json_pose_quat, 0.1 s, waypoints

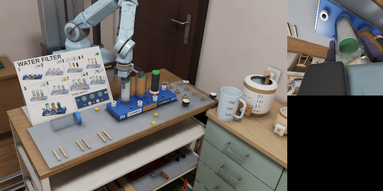R 583 -5 960, 1 0 -100, -60 80 0, 57. Base. Camera 1548 -616 1584, -69 52 -51, 58 81 5
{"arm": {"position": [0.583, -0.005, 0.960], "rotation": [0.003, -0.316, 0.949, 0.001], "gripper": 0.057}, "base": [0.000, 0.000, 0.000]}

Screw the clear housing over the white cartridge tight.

{"arm": {"position": [0.570, -0.010, 0.958], "rotation": [-0.005, -0.082, 0.997, 0.004], "gripper": 0.050}, "base": [0.000, 0.001, 0.000]}
